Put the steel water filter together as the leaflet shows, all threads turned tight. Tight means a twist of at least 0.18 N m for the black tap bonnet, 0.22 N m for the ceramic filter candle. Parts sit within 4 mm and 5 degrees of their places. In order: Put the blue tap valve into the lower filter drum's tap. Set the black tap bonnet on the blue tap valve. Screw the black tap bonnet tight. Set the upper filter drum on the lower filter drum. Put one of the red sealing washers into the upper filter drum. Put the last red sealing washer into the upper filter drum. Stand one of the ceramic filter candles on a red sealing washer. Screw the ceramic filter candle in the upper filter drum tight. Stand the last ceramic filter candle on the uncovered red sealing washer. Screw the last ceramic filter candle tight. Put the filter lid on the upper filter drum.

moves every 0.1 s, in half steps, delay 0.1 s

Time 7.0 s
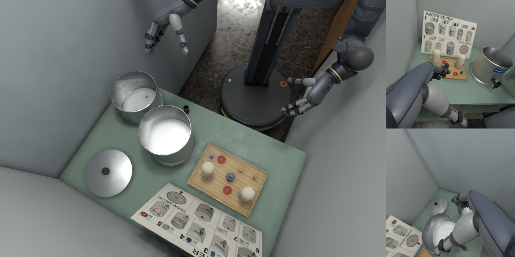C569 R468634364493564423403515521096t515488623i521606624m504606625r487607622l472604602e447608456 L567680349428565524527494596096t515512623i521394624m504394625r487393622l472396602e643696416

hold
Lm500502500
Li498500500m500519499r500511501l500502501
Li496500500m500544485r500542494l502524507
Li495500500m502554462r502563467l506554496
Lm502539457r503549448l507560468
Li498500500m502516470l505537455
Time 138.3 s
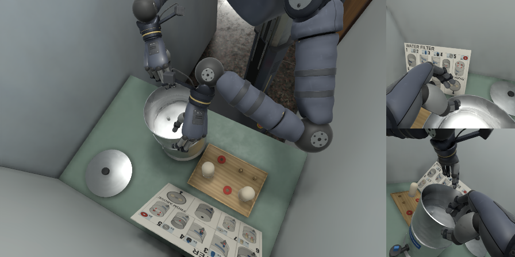C569 R467662357523593471504470405032t515523624i523570626m506570625r490540566l479540559e454662463 L473661306448585493489501599035t515479625i523426626m506432624r490459567l479461560e564644301

Lt500526497i494477496m500516459
Li496488496m501504477
Lm501502491
Lm500501495
hold
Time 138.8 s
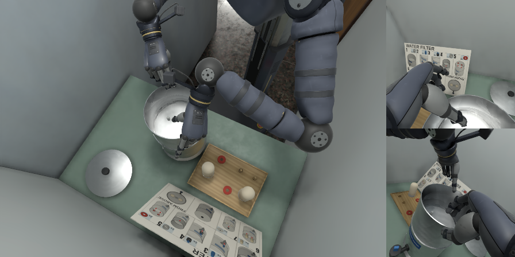C569 R467662357523593471504470405032t515523624i523570626m506570625r490540566l479540559e454662463 L473661306448585493489501599071t515511623i516395624m506456578r490459567l479461560e564644301

hold
hold
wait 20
L490500480t500495501i499504501
L481502456502504499500t500485501i499516501
L473502435505514496500t500484499i499518497
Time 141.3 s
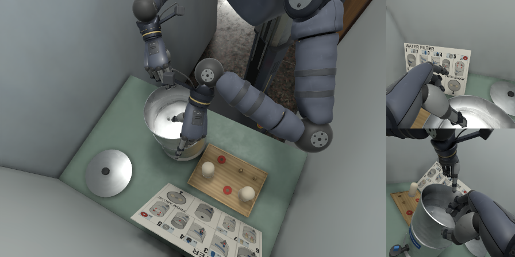C569 R467662357523593471504470405032t515523624i523570626m506570625r490540566l479540559e454662463 L472662305448585493489501599070t515511623i515395624m506457574r490459567l479461560e564644301

L469502423505526494500t500487495i500514492
L469502420506540488500t500489488i501513483
L471502424506548485500t501489485i501507489
L475502428506552485500t500496491i501503493
L477504432503554485500t500499497i500499500
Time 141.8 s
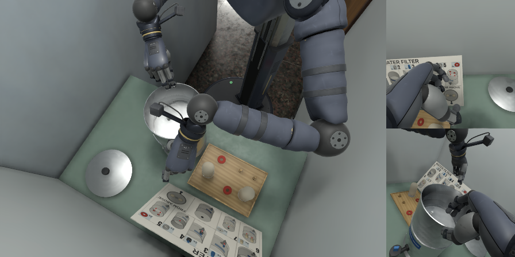C569 R467662356523593471504470405032t515523624i523570626m506570625r490540566l479540559e454662463 L465663286457589511516495599033t516487613i516422610m506457574r490459567l479461560e569634296

L480506435502554483500t500497499i500503499m500500499r500500499l500500499
L482510438501552484500t500497497i500501498m500499500l500501500
L488514441498552484500t500497500i501503499m500500499l500500499
L494518444497552482500t500500498i500499499m500500501l500500501
L502524450495554484500i500499500
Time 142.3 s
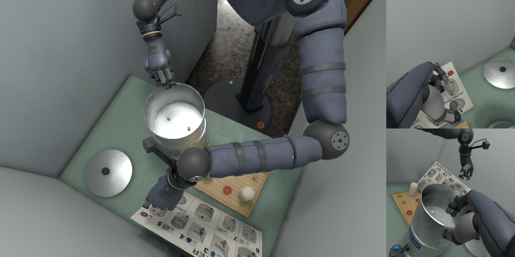C569 R467662357523593471504470405032t515523624i523570626m506570625r490540566l479540559e454662463 L461665270481594529559487579028t516483608i516423608m506456574r490460566l479461559e563629293

L511530456493554485500
L520536464490554487500
L528538474489554489500
L536540485490554490500
L539542492488554491500
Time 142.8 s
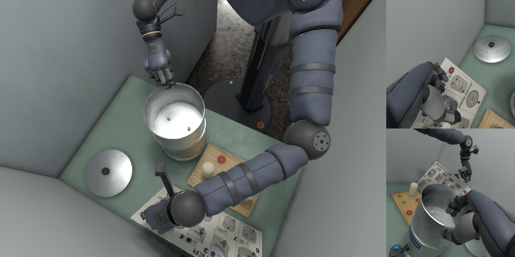C569 R467662357523593471504470405032t515523624i523570626m506570625r490540566l479540559e454662463 L466674258509596526588480543029t516483607i516423608m506457575r490460566l478461560e553628293

L544544501488554494500
L545544506488554497500
L549544511487554500500
L551544514488554501500e536504500
L552546515491554505500e538502501
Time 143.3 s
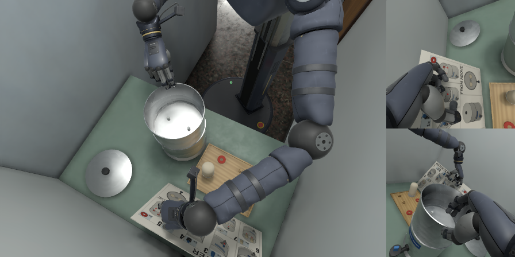C569 R467662357523593471504470405032t515523624i523570626m506570625r490540566l479540559e454662463 L478686258522597507598478497029t516483607i516423608m506457575r490460566l478461560e557630293

L555550518493554508500
L557552522497554510500
L560554522500554510500
L562558525501554512500
L566564527504554512500
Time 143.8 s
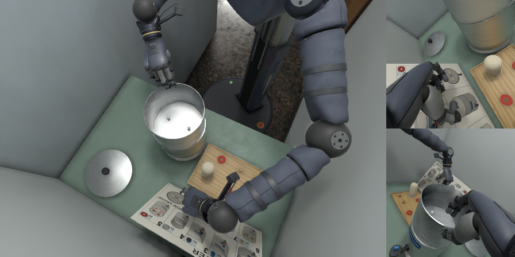C569 R467662357523593471504470405032t515523624i523570626m506570625r490540566l479540559e454662463 L492700263514599492586484451029t516483607i516423608m506457575r490460566l478461560e568632295

L568572529508554514500
L567580531510550513500
L562588531510532507500
L555592528511514504500
L539586521508504501500
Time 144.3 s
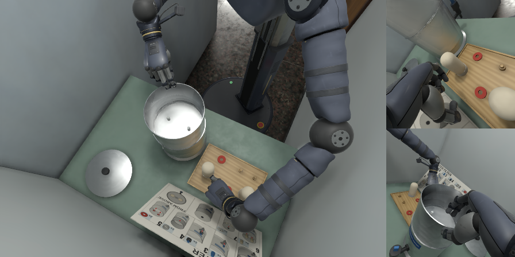C569 R467662357523593471504470405032t515523624i523570626m506570625r490540566l479540559e454662463 L510720271500600496558497418029t516483607i516423608m506457575r490460566l478461560e572639299

L524576512
L509556505
L502538503
L500520500
hold
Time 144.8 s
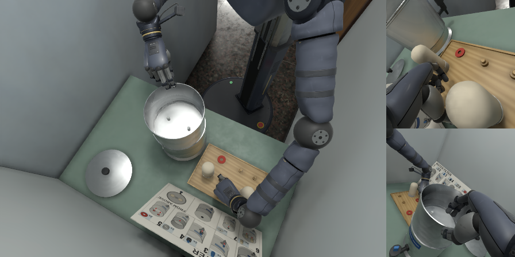C569 R467662357523593471504470405032t515523624i523570626m506570625r490540566l479540559e454662463 L515738274499600500556500417029t516483607i516423608m506457575r490460566l478461560e566648304

hold
hold
hold
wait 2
L499500498
hold
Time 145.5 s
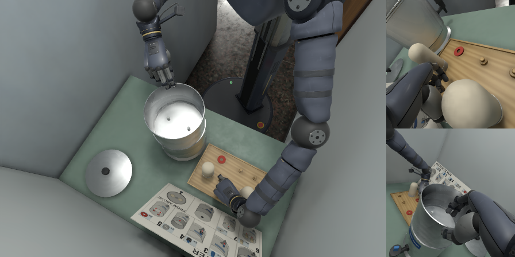C569 R467662357523593471504470405032t515523624i523570626m506570625r490540566l479540559e454662463 L515739274500600500556500417029t516483607i516423608m506457575r490460566l478461560e565649304

L500500500
hold
L501502502
L502516503
L504530505
L501532504502500499500
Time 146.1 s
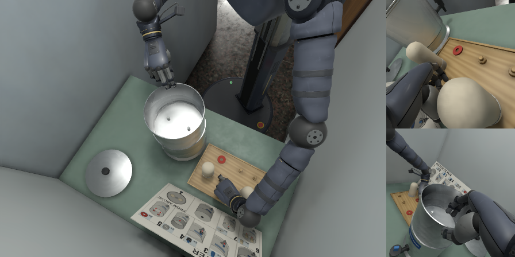C569 R467662357523593471504470405032t515523624i523570626m506570625r490540566l479540559e454662463 L516741274500600500556500417029t516483607i516423608m506457575r490460566l478461560e564649305

L500526500
L500516500
hold
hold
hold
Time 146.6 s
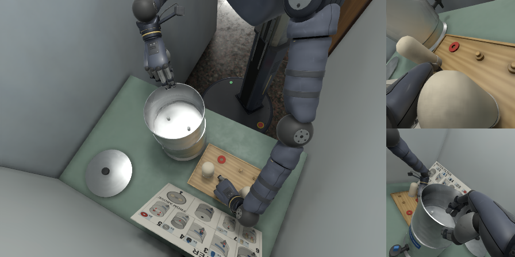C569 R467662357523593471504470405032t515523624i523570626m506570625r490540566l479540559e454662463 L516746275500600501556500417029t516483607i516423607m506457575r490460566l478461560e557652306

hold
Lt501495500i501505500
hold
L500500500i500505500
Lt500497500i500505500
Lt500498500i500505500
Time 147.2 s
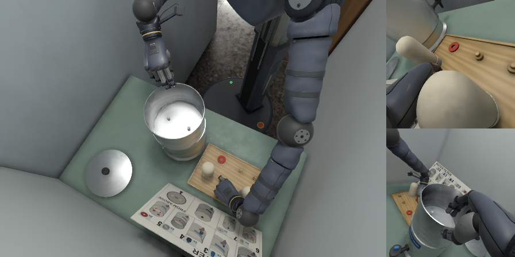C569 R467662357523593471504470405032t515523624i523570626m506570625r490540566l479540559e454662463 L516746275500600500556500417022t517479607i517427607m506457575r490460566l478461560e557652306

Li500505500
Lt500501500i500501500
Lt500499499i500502499m500500499r500500499l500500499
Lt500497499i500503499m501500497r500500497l501500497
hold
L500500500t501496499i501504499m500500497r500500497l501499497
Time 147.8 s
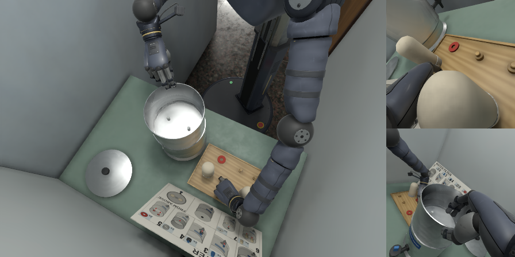C569 R467662357523593471504470405032t515523624i523570626m506570625r490540566l479540559e454662463 L516746275500600500556500417018t516477606i517432607m506457573r490460564l478461559e557652306

Lm500500497r500500497l501500497
Lm500500497l500500498
Lm500500497r500500497l500500498
hold
Lm500500497r500499498l500499498
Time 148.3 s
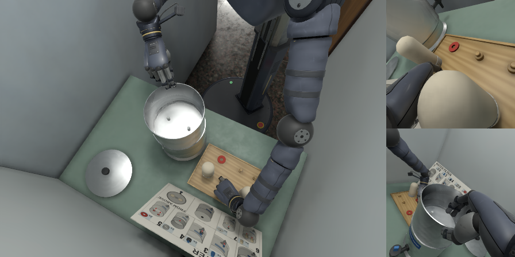C569 R467662357523593471504470405032t515523624i523570626m506570625r490540566l479540559e454662463 L516746275500600500556500417018t517477607i517431608m506457568r490460560l479460554e557652306

hold
hold
L500498500m500499499r500499499l500499499
L500494500
L500490500
